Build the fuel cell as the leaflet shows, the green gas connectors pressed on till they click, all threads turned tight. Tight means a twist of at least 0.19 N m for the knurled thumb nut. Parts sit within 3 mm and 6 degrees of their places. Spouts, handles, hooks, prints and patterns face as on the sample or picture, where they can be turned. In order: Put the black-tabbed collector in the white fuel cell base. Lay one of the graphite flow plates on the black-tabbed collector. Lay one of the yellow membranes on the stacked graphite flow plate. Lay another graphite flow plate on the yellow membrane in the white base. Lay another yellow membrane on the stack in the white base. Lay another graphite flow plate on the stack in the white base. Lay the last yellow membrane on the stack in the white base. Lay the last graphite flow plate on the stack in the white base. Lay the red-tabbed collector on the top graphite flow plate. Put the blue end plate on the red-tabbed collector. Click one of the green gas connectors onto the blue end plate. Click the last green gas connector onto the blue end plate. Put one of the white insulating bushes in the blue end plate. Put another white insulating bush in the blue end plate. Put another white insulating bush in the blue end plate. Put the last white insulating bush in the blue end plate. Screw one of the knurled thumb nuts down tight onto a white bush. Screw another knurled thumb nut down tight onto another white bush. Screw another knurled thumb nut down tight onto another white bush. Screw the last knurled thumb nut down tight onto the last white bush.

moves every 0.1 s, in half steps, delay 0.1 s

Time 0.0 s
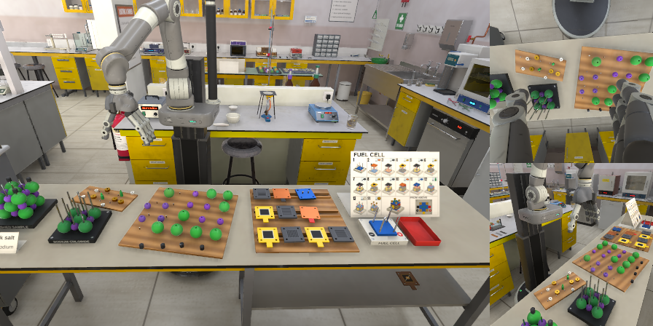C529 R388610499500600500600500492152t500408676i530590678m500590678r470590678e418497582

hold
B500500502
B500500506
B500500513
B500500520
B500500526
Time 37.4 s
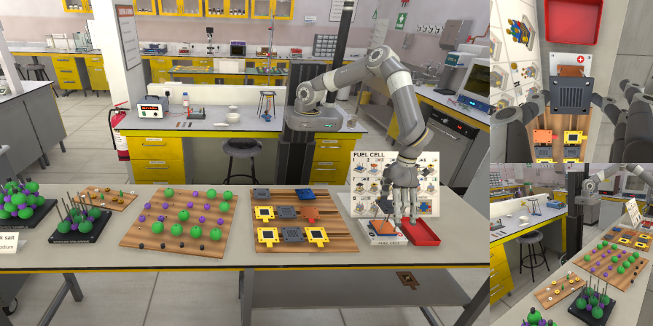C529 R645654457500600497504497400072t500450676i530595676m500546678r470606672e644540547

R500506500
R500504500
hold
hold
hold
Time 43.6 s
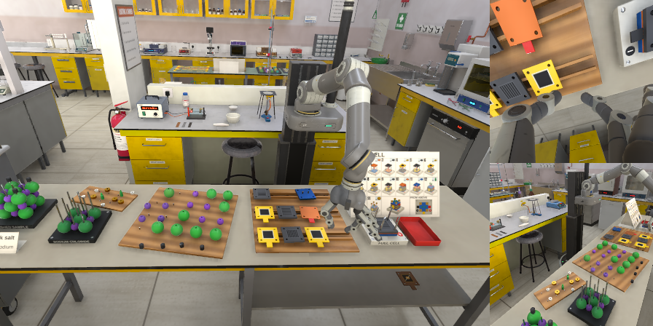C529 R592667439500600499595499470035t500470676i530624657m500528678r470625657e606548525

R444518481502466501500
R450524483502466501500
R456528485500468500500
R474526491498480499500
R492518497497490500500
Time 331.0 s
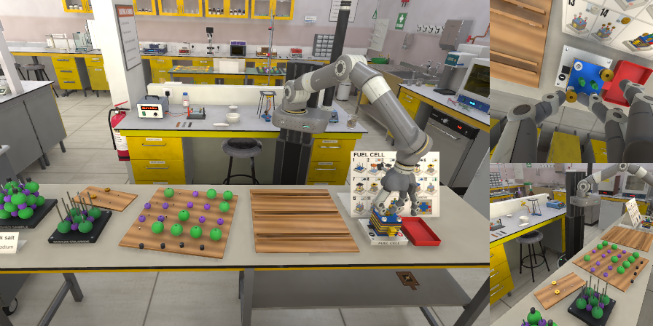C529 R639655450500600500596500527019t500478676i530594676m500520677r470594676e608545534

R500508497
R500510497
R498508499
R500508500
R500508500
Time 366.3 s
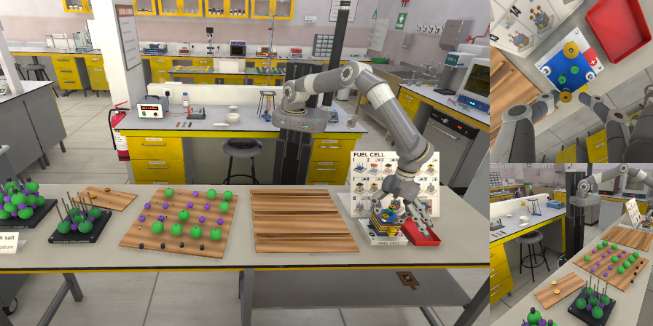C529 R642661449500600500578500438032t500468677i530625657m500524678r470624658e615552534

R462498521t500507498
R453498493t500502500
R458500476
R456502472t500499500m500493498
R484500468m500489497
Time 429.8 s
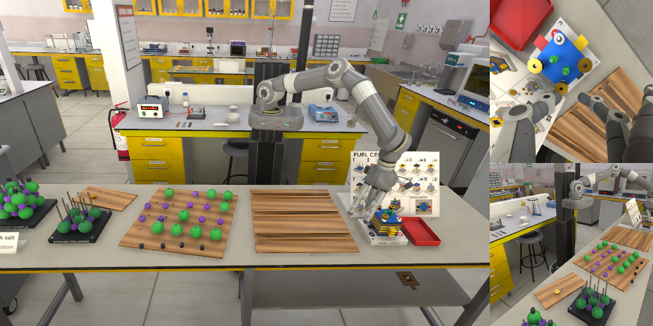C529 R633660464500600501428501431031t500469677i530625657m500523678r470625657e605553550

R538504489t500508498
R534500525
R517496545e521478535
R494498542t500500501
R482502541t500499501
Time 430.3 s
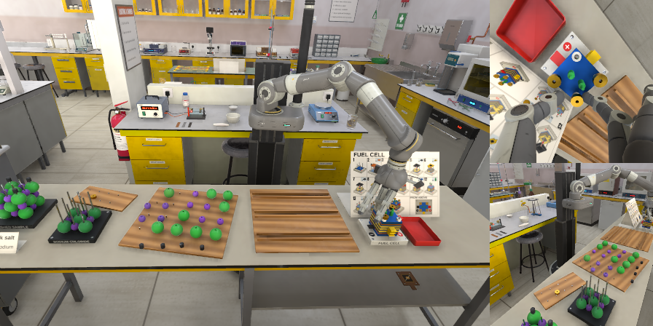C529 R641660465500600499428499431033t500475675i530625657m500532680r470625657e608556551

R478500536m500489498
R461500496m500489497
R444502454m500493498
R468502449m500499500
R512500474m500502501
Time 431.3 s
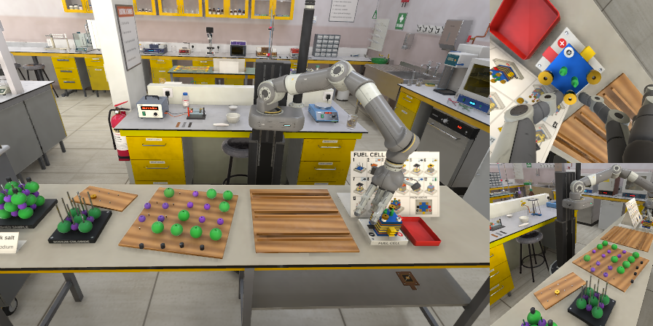C529 R638661463500600500427500431026t500474676i530625657m500523678r470625657e607556550

hold
hold
hold
R497498483
R501500471
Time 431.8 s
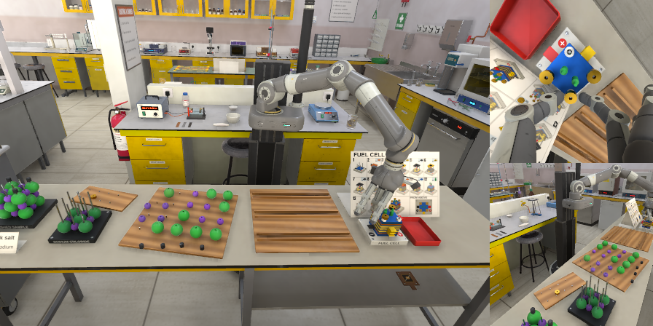C529 R638660463500600500427500431026t500474676i530625657m500524678r470625657e607555550

R516502492
R528500523
R515498541
R490498540
R481502543
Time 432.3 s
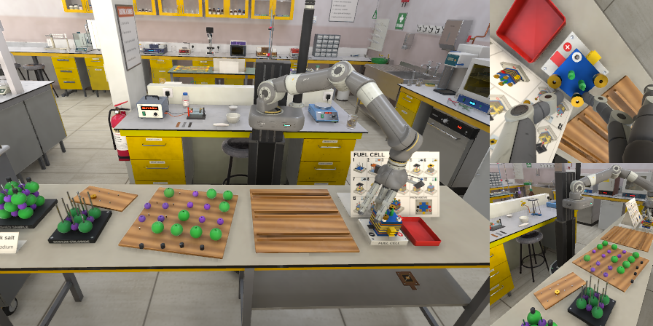C529 R641660465500600499428499431035t500474676i530625657m500532680r470625657e608556551

R480500537m500490498
R461500496m500489498
R443500453m500492498e481512469
R466502448m500499500
R513500470m500502500
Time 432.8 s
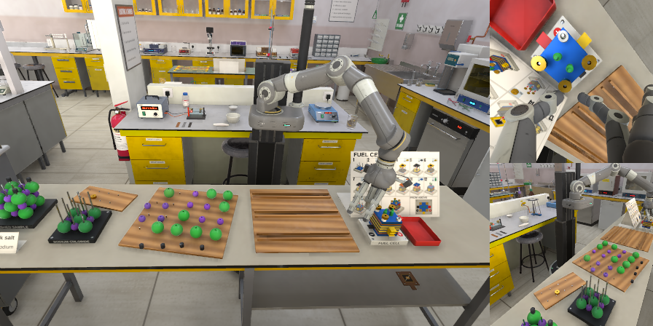C529 R631660464500600500427500431025t500473676i530625657m500521677r470625657e606551553

R539498474
R548500468
R538504489t500507498
R534500525t500507498
R515496543t500503499
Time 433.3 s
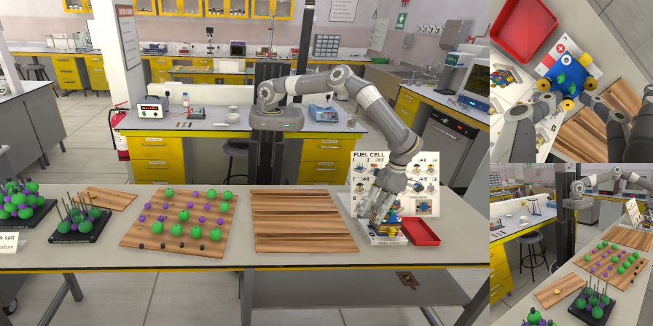C529 R640661461500600501428500431027t500473676i530625657m500524678r470625657e606559548

R492498541
R481502543t500499501
R478500536m500489498
R462498494t500499500m500489498
R443502453
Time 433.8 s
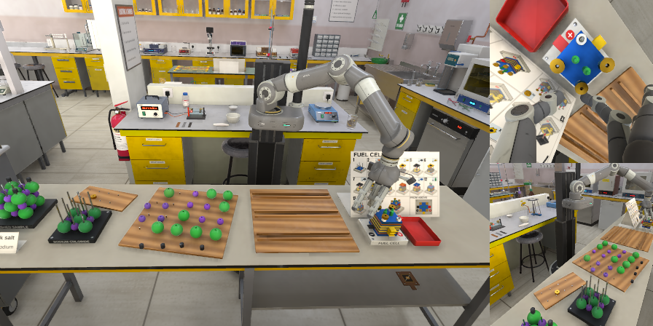C529 R637660471500600500428500431028t500474676i530625657m500525678r470625657e609550556

R468502449m500499500
R512500474m500502500
R542496494t500502500
R553498499497496500500t500503500
R531500498497470500500t500504499
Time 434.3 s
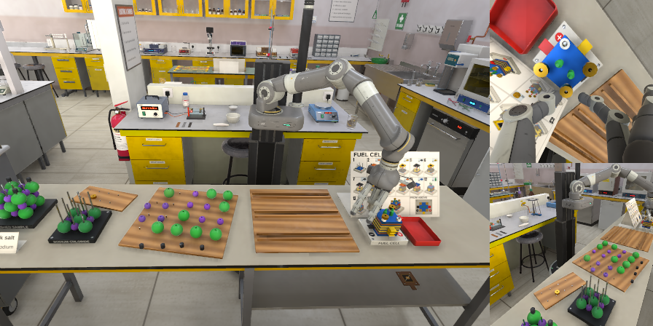C529 R636660464500600500429500430028t500471676i530625657m500523678r470625657e606554550

R505500504500440500500
R498496503501426498500t500501500
R500500500501430498500
R501500498500458500500
R502498501500486500500
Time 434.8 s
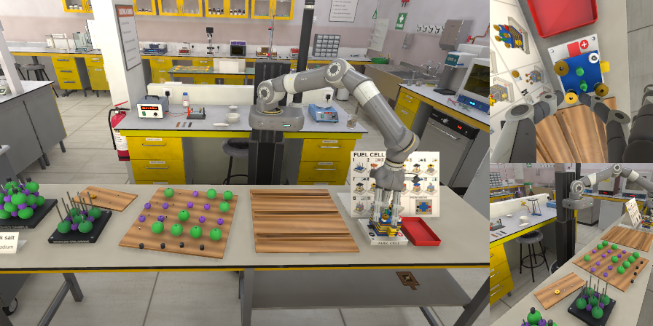C529 R638660464500600500476500403026t500474676i530625657m500523678r470625657e603553548

hold
hold
hold
hold
Rt500505500m500496501
hold
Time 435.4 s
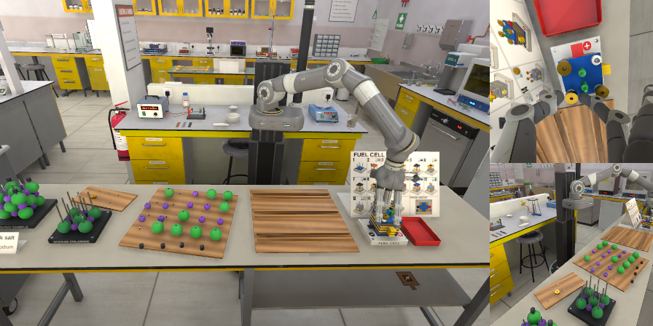C529 R639660464500600500478500402026t500474676i530625657m500523678r470625657e603553548

Rt500505500m500496500
Rt500501499m500498499
Rt500507497i500497503m500489495r500497503
Rt500513495i500493506m500479492r500493506
Rt500517494i500493506m500474489r500493506
Rt500516494i500492506r500492506
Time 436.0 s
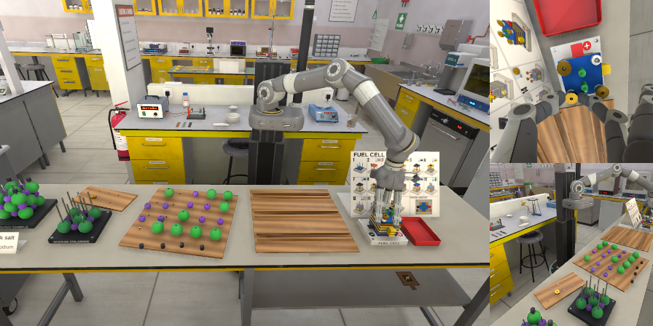C529 R638660464500600500478500402018t500478676i530621661m500520678r470621660e603553548

R499498502500522500500i500492506r500492506e511504508
R499498502500560500500i500492506r500492506
R500498500500586500500i500492505r500492505
R500500500500594500500i500492505r500492505
R500500500500594500500i500492505r500492505
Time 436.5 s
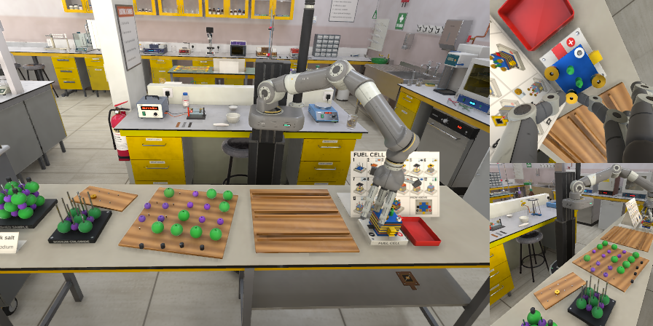C529 R638660464500600500435500424017t500479675i530609669m500520677r470609669e606555550

R500498500500594500500i500492505r500492505
R500498500500594500500i500493504r500492504
R499500502500596500500
R499498502500574500500e519518514
R500498500500534500500r500496502
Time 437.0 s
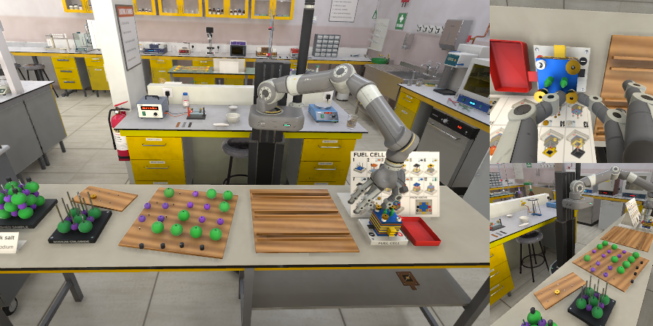C529 R638660464500600500400500503018t500479676i530599675m500520677r470598675e611559553

hold
hold
Rt500512496i500499500m500481493r500499500
R500496500500494500500t500504499m500493498r500501499
R499498502500458500500t500499500i500501500m500501500
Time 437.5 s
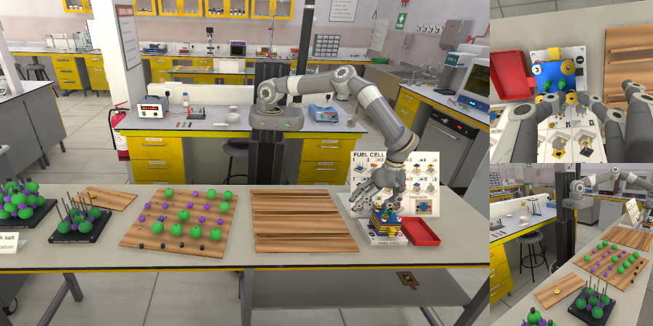C529 R638660464500600500401500510018t500478676i530598675m500520678r470594676e612560554

R499498502500418500500t500498500i500501500m500502500
R500498500500400500500t500497500m500503500r500501500
R498500499500396500500t500497500
R498500499500396500500
R499500502500404500500i500509494m500501500r500510495
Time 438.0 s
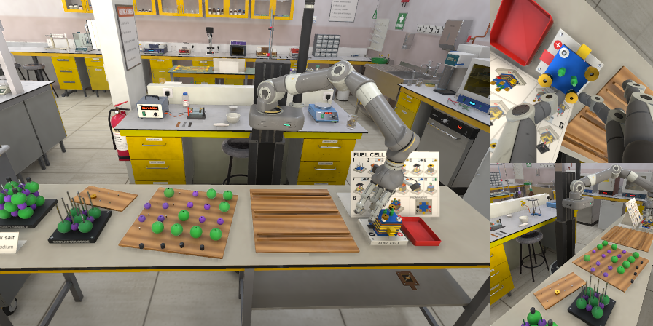C529 R638660464500600500425500433025t500475676i530599675m500523678r470597676e608556551

R500498500500442500500t500499500i500514491m500501500r500517490
R500500500500482500500t500499500i500516490m500501500r500520487
Ri500516489r500516489
Ri500512491r500513491
Rt500505500i500508493m500495500r500509493
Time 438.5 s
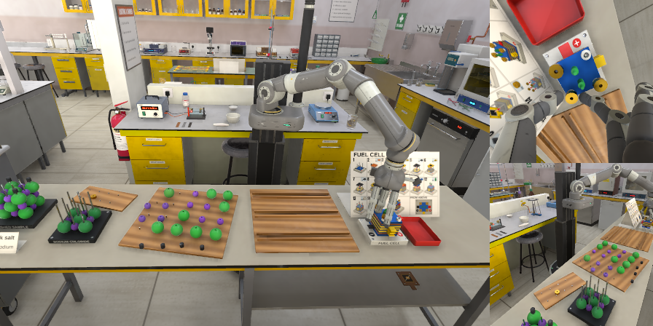C529 R639660464500600500454500411028t500473676i530618663m500524678r470618662e605553549

Rt500506500
Rm500495500
Rt500502500m500499500
Rt500512495i500501499m500480492r500498501
Rt500525488i500498502m500462480r500495504
R500500500500502500500t500534481i500494505m500450468r500492506
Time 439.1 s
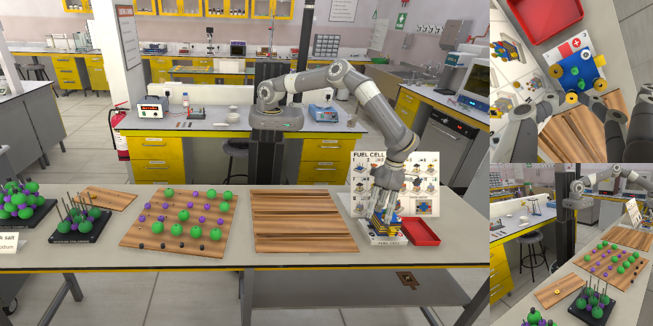C529 R638660464500600500454500411018t500478676i530621660m500520678r470623659e605553549

R500500500500518500500t500533482i500492506r500492506
R498498499500536500500t500533483i500491507r500492506
R498498499500544500500i500493505r500492505e513510510
R498498499500542500500i500493504r500492505
R500498500500526500500i500496502r500492505
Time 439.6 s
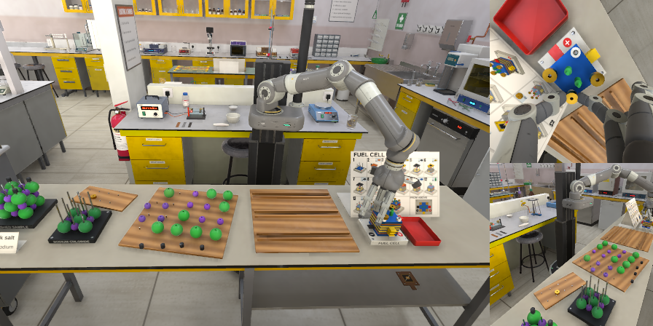C529 R638660464500600500432500427016t500480675i530611668m500519677r470611667e607555550

R500498500501510498500i500495503r500492505
Ri500493504r500492505
Ri500493504r500492504
Rr500492504
Ri500496502r500494503
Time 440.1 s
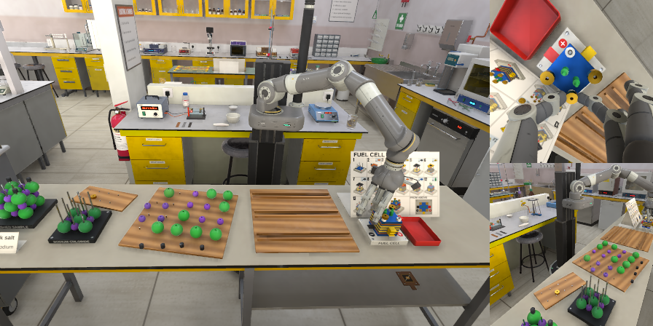C529 R639660464500600500427500432016t500480675i530601674m500519677r470600674e607556551

hold
R497496500
Ri500498501
hold
hold
R498496499500520500500
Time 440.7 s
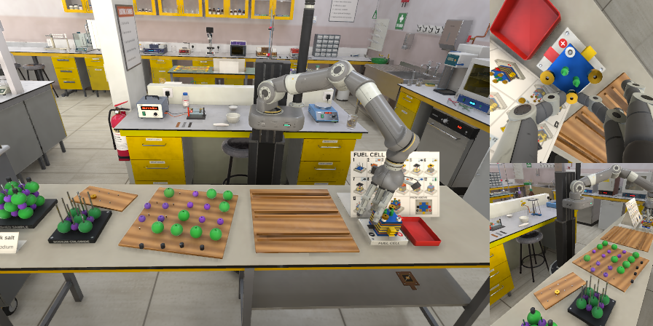C529 R638660464500600500427500432016t500480675i530598675m500519677r470595676e607555551

R498496499500536500500
R498496499500542500500
R497498500500540500500
R497496500500524500500
hold
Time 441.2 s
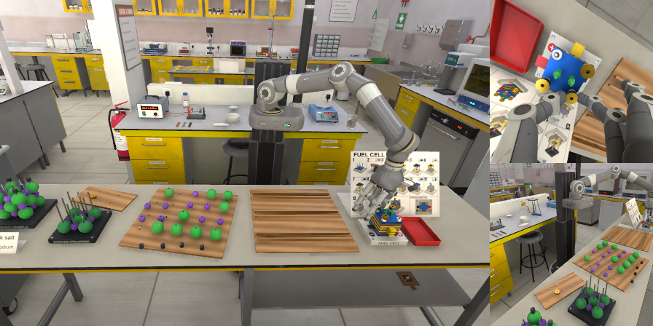C529 R638660464500600500410500457016t500480675i530597676m500519677r470595676e609557552

hold
R497496500500518500500
R497498500500536500500
R497496500500542500500
R497496500500538500500
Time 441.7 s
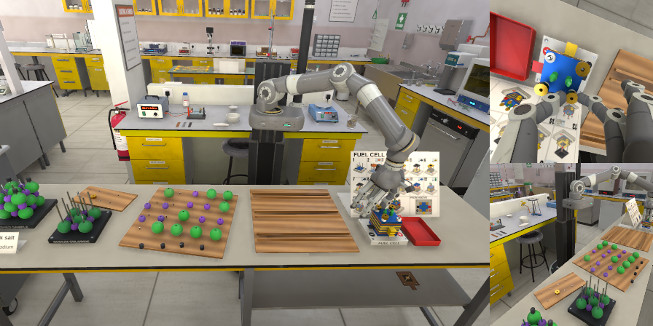C529 R638660464499600500404499473016t500480675i530597676m500519677r470595676e610558552

R497498500500524497500
hold
R497496500500502500500
hold
R497496500500502500500
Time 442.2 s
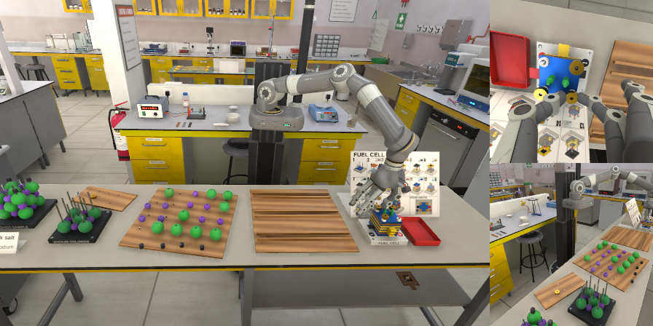C529 R638660464500600500401500487016t500480675i530597676m500519677r470595676e611558553

R497496500500504500500
R497496500500516500500
R497496500500526500500
R497496500501532498500
R497496500501530498500
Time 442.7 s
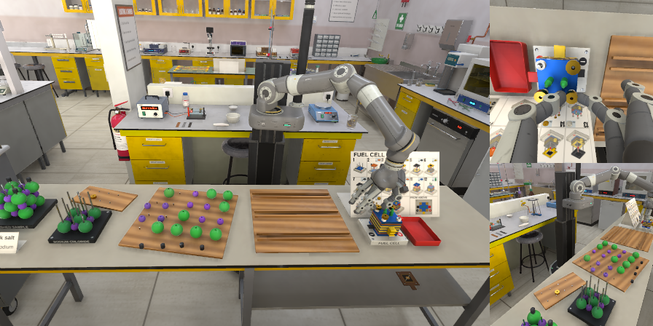C529 R638660464500600500400500500016t500480675i530597676m500519677r470595676e611559554

R497496500500520500500
hold
hold
Rt500525488i500499500m500461479
R499494502500494500500t500509497m500486495
R497494500500458500500t500499500i500501500m500501500e496492499
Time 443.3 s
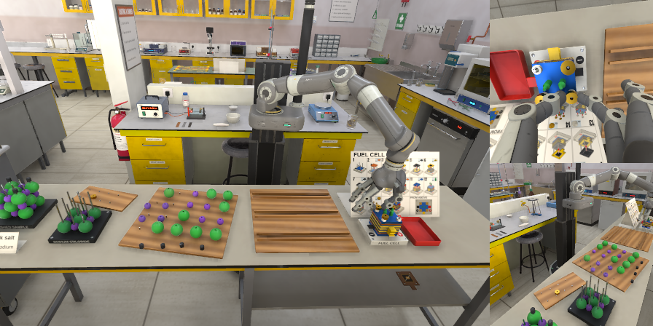C529 R638660464500600500401500511016t500479675i530597676m500519677r470595676e612560554

R497496500501420498500t500498500i500501500m500502500
R499498502500404500500t500497500m500503500
R499500502500400500500t500498499
R500500500500400500500m500502500
R500500500501408498500
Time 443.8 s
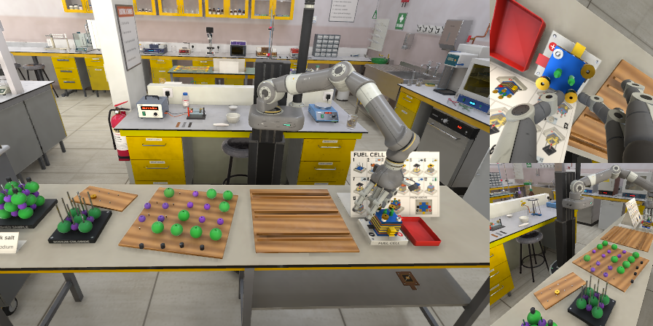C529 R638660464500600500418500443024t500475676i530598676m500522678r470595676e608556551

R500498500501444498500
R499498502500482500500i500510494m500501500r500511494
Rt500499501i500513492r500514492
R500500500500500500500i500515491r500516491
Ri500515490m500501500r500516490
